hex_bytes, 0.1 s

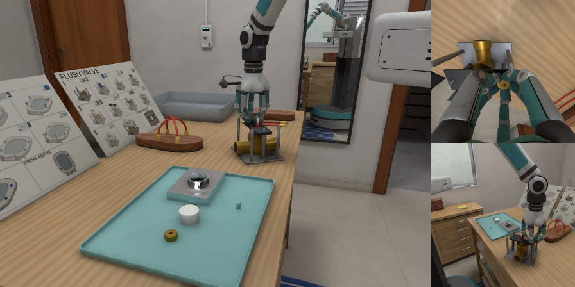R 117 262 948, 0 100 -1, 64 0 77, 18, tips 0 -16 146, 15 -9 146, 13 12 146, -8 15 146, -16 -2 146. Base. Camera 372, 0 35 94, 100 1 0

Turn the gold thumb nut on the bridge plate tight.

8007F880280D8069E8FA980080080080680C7FE7F780C8057ED7F37FA80B7DC7FE800800800
